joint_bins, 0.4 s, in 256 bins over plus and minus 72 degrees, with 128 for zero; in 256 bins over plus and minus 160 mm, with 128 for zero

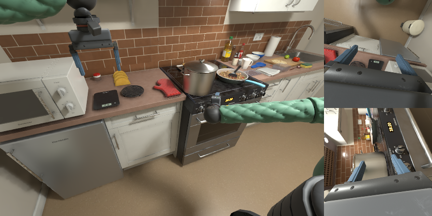R joints 88 83 -114 129 -5 -93 10, 650 -594 995, 67 -72 -18, -26 1 -97, 75. L joints 112 31 -86 110 112 -98 81, 642 6 1280, 0 0 -100, 0 100 0, 110. Torso joints 683. Camera 142 -35 1456, 74 -28 -61, -36 -93 0

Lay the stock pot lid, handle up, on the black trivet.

136 126 144 129 154 112 123 173 128 128 128 128 128 128 128 255 128
